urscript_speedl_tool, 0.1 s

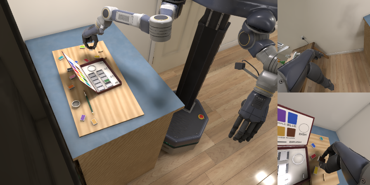R -206 769 958, 1 100 0, -99 1 12, 5, tips 15 33 124, 15 61 125, 7 44 65, -9 40 58, -21 41 53. L 401 630 408, 0 100 0, 51 0 86, 96, tips 15 12 123, 21 -106 124, 4 -106 125, -13 -107 122, -28 -104 102. Base. Camera 877, 6 76 64, 100 -8 0

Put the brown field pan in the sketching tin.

speedl(in_tool([0.096, -0.070, -0.080, 0.00, 0.00, 0.72]), a=5) # right
rq_move(255) # right
set_thumb([0.000, 0.000, 0.000]) # right
set_index([0.000, 0.000, 0.000]) # right
set_middle([0.000, 0.000, 0.000]) # right
set_ring([0.000, 0.000, 0.000]) # right
set_little([0.000, 0.000, 0.000]) # right
speedl(in_tool([0.000, 0.000, 0.000, 0.00, 0.00, 0.00]), a=5) # left
rq_move(0) # left
set_thumb([0.000, 0.000, 0.000]) # left
set_index([0.000, 0.000, 0.000]) # left
set_middle([0.000, 0.000, 0.000]) # left
set_ring([0.000, 0.000, 0.000]) # left
set_little([0.000, 0.000, 0.000]) # left
set_base([0.000, 0.000, 0.00])
